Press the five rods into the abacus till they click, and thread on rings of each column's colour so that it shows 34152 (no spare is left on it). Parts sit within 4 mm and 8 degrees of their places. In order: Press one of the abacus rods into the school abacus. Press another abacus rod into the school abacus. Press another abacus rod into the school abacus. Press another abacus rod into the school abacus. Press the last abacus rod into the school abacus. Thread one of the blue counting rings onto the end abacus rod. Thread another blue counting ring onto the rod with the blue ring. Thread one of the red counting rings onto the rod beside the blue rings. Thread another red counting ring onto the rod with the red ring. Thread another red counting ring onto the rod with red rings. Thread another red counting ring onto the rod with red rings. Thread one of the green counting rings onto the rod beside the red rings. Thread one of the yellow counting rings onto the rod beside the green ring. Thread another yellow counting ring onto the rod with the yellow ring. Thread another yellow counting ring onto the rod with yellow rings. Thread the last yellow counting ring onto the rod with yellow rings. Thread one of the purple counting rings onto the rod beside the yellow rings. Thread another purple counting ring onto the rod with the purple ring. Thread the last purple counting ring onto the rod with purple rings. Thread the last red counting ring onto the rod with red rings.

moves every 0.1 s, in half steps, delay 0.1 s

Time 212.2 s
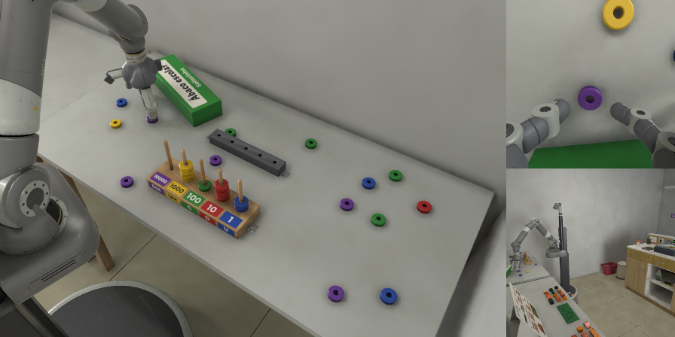C548 R421709505500600500457500590047t500464676i530625657m500534678r470622660e407576431

R502530501
R500532500t500501500m500498500r500503497
R500524500t500505500m500495500
R500514500
R500508500t500505500m500495500
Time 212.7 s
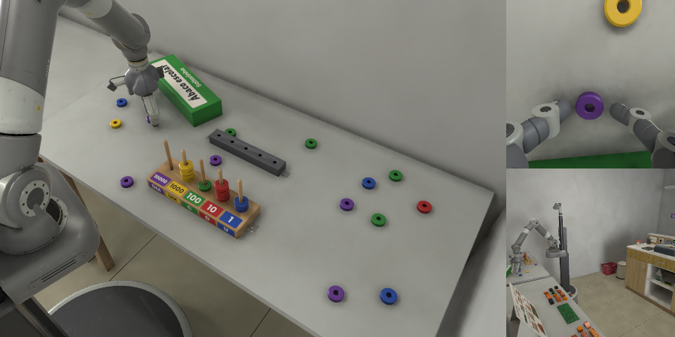C548 R421716505500600500458501591044t500465676i530625657m500532678r470621660e408579435

Rt500505500m500495500
R501502498t500505500
Rt500505500m500495500
Rt500505500m500495500
Rt500503499i500499501m500494498
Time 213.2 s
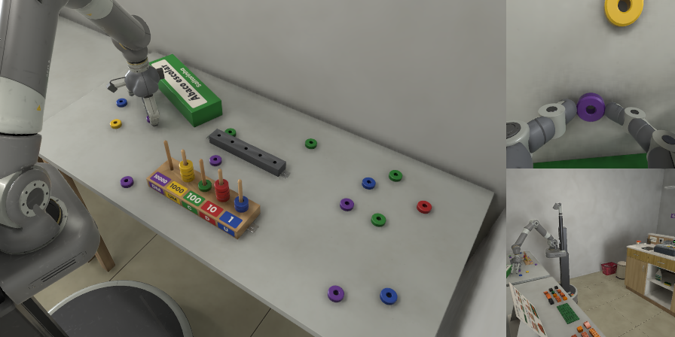C548 R421717505500600500458500591032t500472676i530625657m500527678r470621661e408580435

Rt500509497i500493506m500484495r500500499
Rt500515494m500475490r500496503
Rt500516494i500492506m500474490r500494505
R500488500t500517494i500492506m500474490r500495504
R500466500i500492506r500496503
R502440494502510501500i500492505r500496502
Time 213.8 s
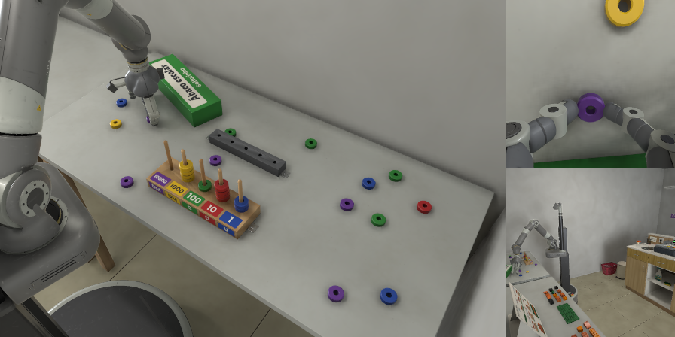C548 R421716505500600500458501591028t500473675i530615664m500525677r470613667e408579434

R505424487502522501500i500492505r500497502
R514428467499530502500i500492505r500498501
R523442445497536501500i500492505r500495503
R531456426498538499500i500492505r500495503
R535462417500538500500
